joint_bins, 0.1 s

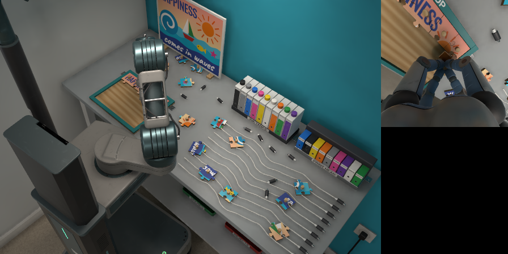R joints 67 -113 25 108 1 47 141, 389 117 65, 1 0 -100, -9 -100 0, 7, tips 0 -13 157, 14 0 157, 0 13 157, -12 0 157. Torso joints 563. Base. Camera -429 -682 1270, 51 37 -77, 60 -80 1

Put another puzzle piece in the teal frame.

128 128 129 129 128 126 128 0 128 128 128 128 128 128 128 128 128 128 128 128 128 128 128 128
